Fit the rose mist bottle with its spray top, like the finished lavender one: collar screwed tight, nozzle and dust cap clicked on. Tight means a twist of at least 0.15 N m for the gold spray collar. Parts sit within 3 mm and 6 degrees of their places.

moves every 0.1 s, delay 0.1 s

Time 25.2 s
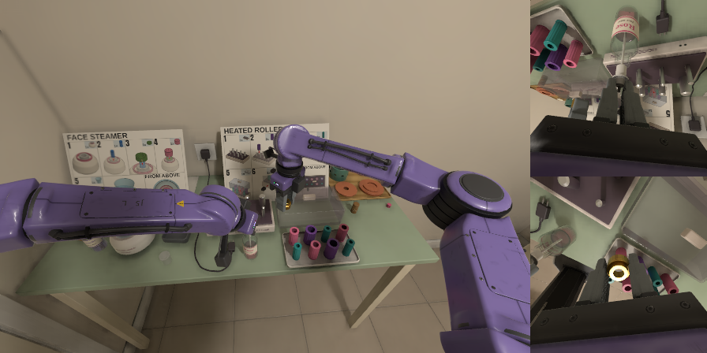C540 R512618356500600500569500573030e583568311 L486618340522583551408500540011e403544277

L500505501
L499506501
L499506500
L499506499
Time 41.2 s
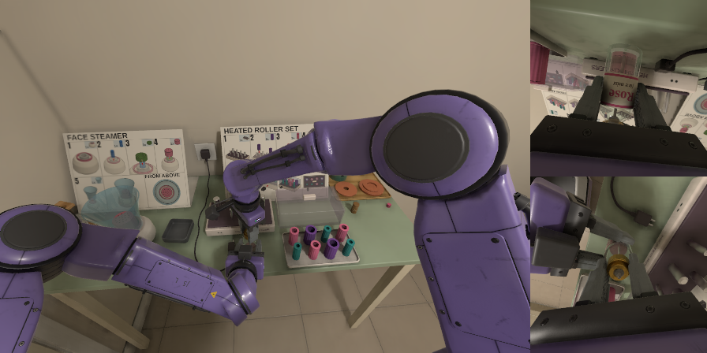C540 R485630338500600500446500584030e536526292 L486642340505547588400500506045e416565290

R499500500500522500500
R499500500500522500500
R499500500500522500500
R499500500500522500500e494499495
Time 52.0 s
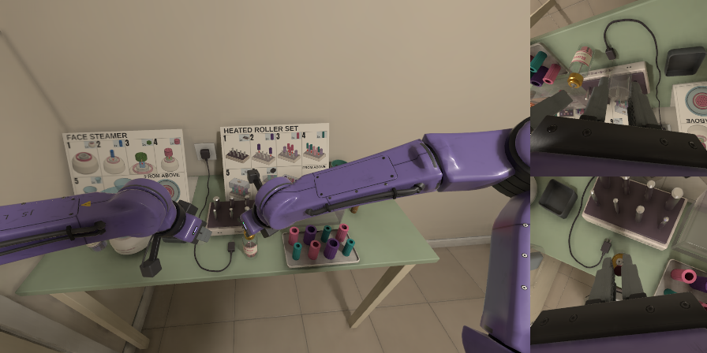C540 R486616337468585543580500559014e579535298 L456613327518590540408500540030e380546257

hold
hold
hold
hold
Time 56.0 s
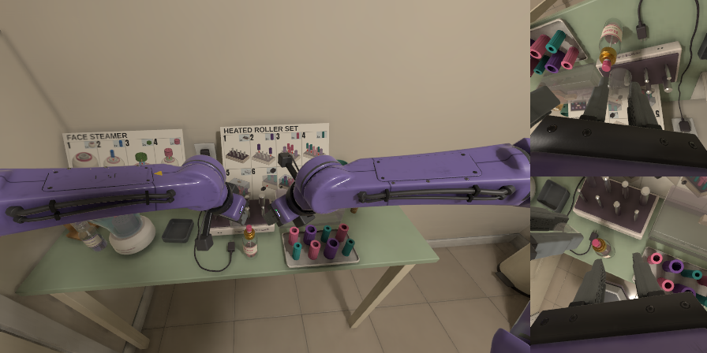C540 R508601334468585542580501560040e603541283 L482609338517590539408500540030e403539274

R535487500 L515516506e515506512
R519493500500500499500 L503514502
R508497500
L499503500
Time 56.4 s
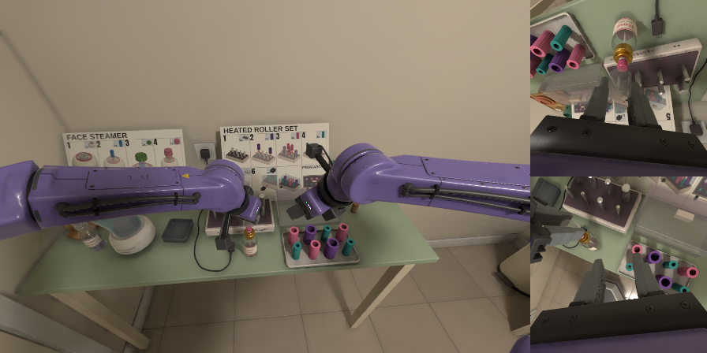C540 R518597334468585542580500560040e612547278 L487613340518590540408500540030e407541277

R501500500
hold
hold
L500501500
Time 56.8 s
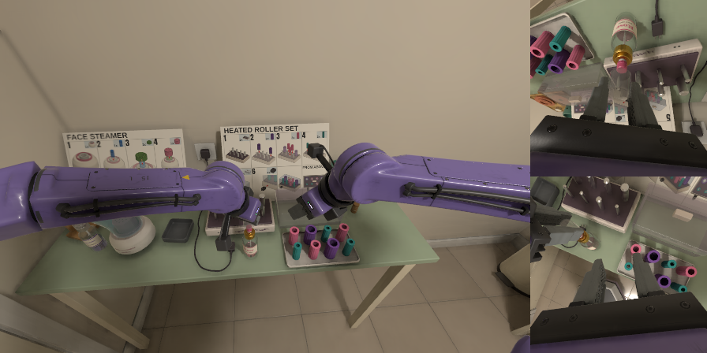C540 R518597334469585542580500560040e612547278 L487613340518590540408500540030e407541277

L499503500
L499505500
L500506500
L500507500
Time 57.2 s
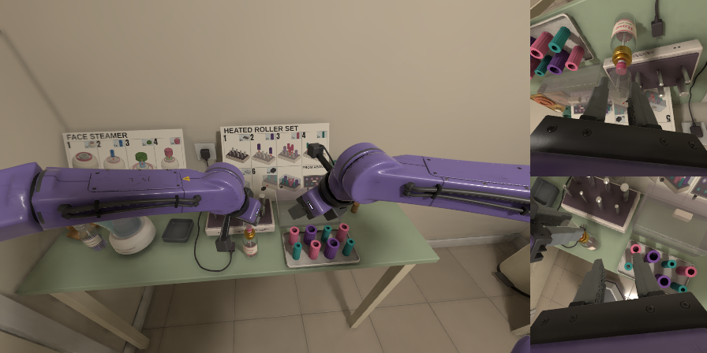C540 R518597334469585542580500560040e612547278 L487614340518590540408500540030e407541277

L500507500
L500507500
L500507500
L500507500
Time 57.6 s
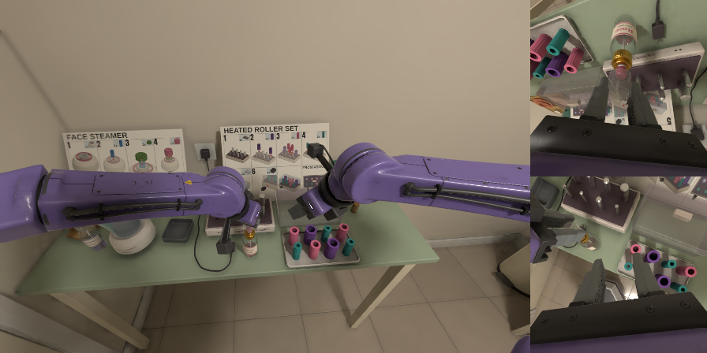C540 R518597334469585542580500560040e612547278 L487617340518590540408500540030e408542278

L500507499
L500507499
L500507500
L500507500
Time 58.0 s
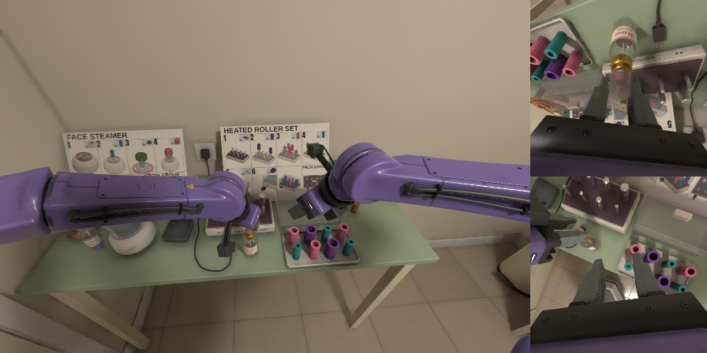C540 R518597334469585542580500560040e612547278 L487619340518590540408500540030e408542278

L500508500
L500508500
L500508500e499505503
L500508500e499505503
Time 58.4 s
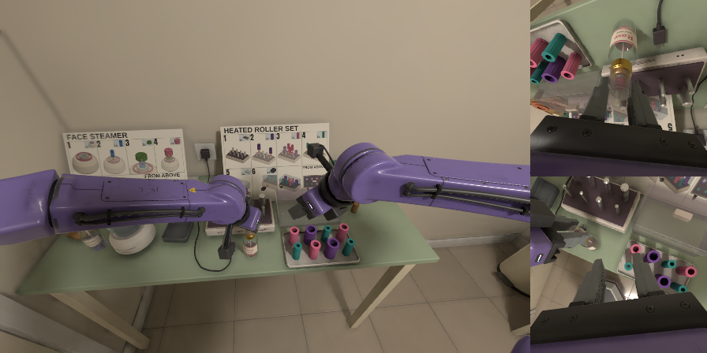C540 R518597334469585542580500560040e612547278 L487621340518590540408500540030e408543279

L500510500e499506504
L500511500
L500501501500500500500
hold
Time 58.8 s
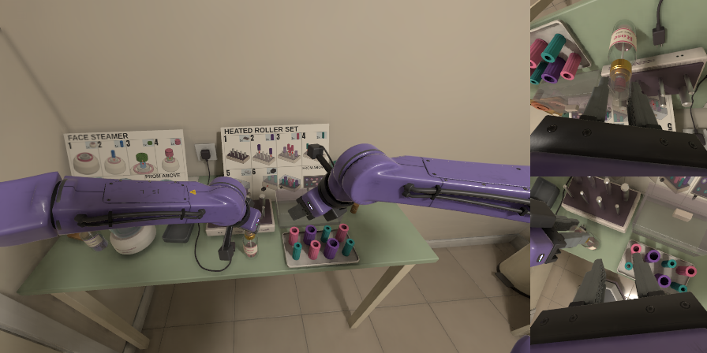C540 R518598334469585542580500560040e612547278 L487622340518590541408500540030e408544280

hold
hold
L500501500500500500500
hold
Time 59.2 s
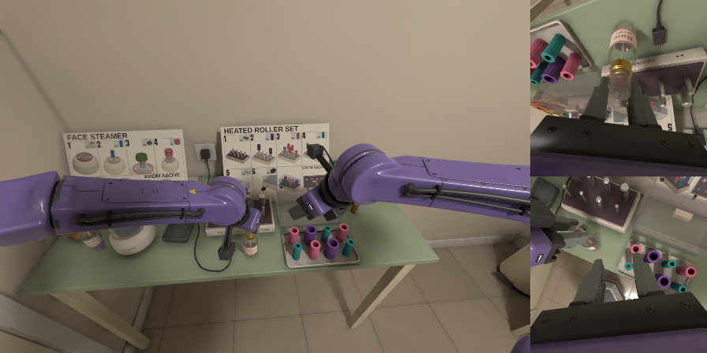C540 R518598334469585542580500560040e612547278 L487622340518590540408500540030e408544279

L500501500500500500526
hold
hold
hold
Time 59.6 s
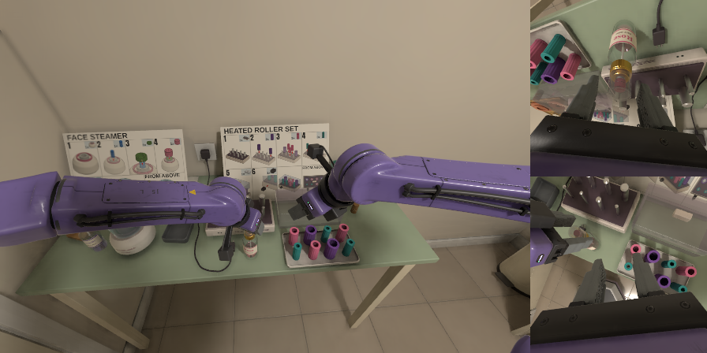C540 R518598334469585542580500560040e612547278 L487622340517590540408500540056e408544279

L500499499
L498491496
L496480491
L495462485
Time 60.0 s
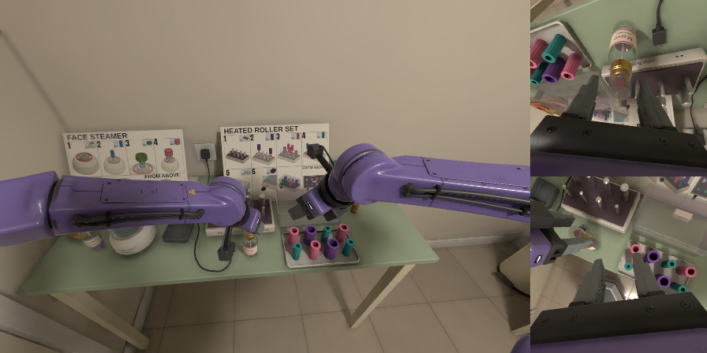C540 R518598334469585542580500560040e612547278 L486620339518590540408500540056e407542278

L494448479e487478476
L500443480e491479478
L506448485499500500500
L508464493
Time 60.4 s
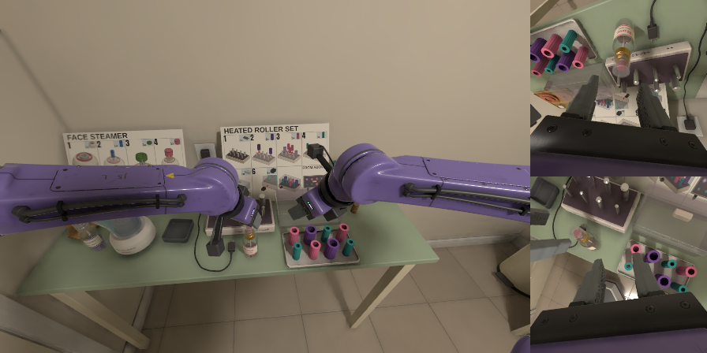C540 R518598334469585542580500560040e612547278 L486602333518590541408500540056e404535271

L506481498
hold
hold
hold
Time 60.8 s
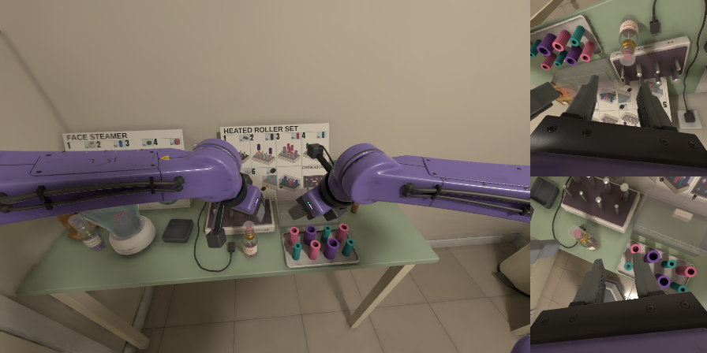C540 R518598334469585542580500560040e612547278 L487597332518590540408500540056e405533269

hold
hold
hold
hold
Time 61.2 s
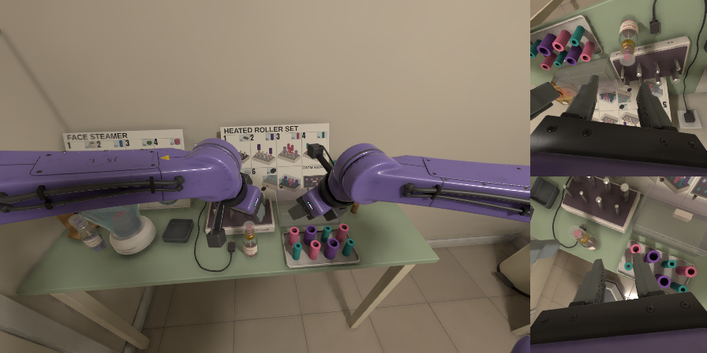C540 R518598334469585542580500560040e612547278 L487597332518590540408500540056e405533270

hold
hold
hold
hold
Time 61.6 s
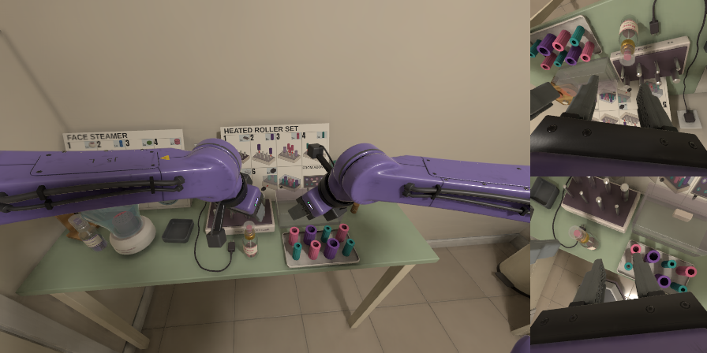C540 R518598334469585542580500560040e612547278 L487597332518590540408500540056e405533270

hold
hold
hold
hold
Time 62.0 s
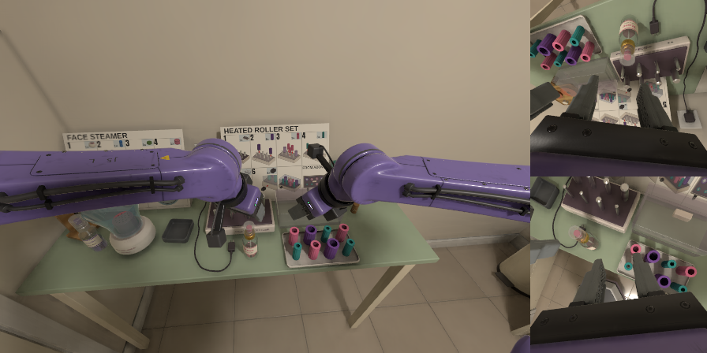C540 R518598334469585542580500560040e612547278 L487597332518590540408500540056e405533270

hold
hold
hold
hold
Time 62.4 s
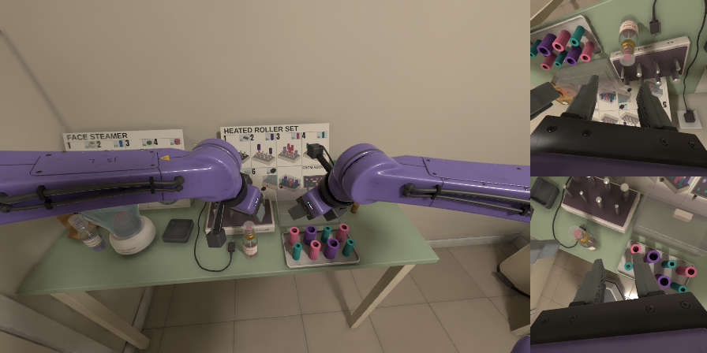C540 R518598334469585542580500560040e612547278 L487597332518590540408500540056e405533270

done
